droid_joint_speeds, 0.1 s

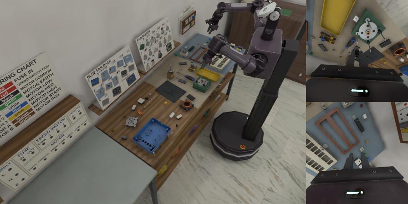R joints 130 74 -129 98 -75 -5 66, 513 -474 237, 30 -16 -94, 66 -68 32, 22. L joints 117 5 -115 108 -69 0 26, 450 -3 196, 34 9 -94, -25 97 0, 12. Torso joints 761. Base. Camera 217 1475 1440, 29 -59 -76, -92 -38 -6

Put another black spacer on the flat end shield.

[0.00, 0.01, 0.00, 0.00, 0.00, 0.00, -0.01, 0.80, -0.10, -0.06, -0.05, -0.02, 0.03, -0.10, 0.04, 1.00, 0.000, 0.000, 0.000, 0.00]
